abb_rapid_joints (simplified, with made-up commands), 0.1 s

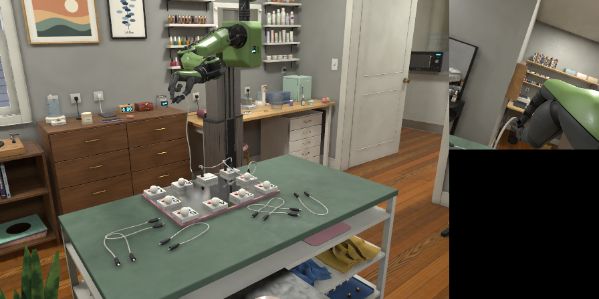R joints 2 74 69 -76 108, 359 -823 1225, 11 -62 -78, -34 -76 56, 0, tips 13 36 124, 16 59 125, 7 45 66, -10 42 59. Torso joints 891. Base. Camera 1286 -1674 1415, -61 73 -29, 77 64 -2
MoveAbsJ [2.1,73.8,69.1,-76.4,107.5], v10, fine, tool0;
g_MoveTo 0.3;
Set_thumb [13.2,36.4,123.5];
Set_index [16.0,58.6,125.1];
Set_middle [6.9,44.7,65.6];
Set_ring [-9.8,42.0,58.7];
Set_torso [891.0];
Set_base [0.0,0.0,0.0];

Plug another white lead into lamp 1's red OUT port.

MoveAbsJ [0.6,72.7,69.3,-76.6,107.7], v100, fine, tool0;
g_MoveTo 0.0;
Set_thumb [14.7,42.1,121.8];
Set_index [16.1,54.0,124.3];
Set_middle [6.8,44.8,64.9];
Set_ring [-9.8,42.0,58.8];
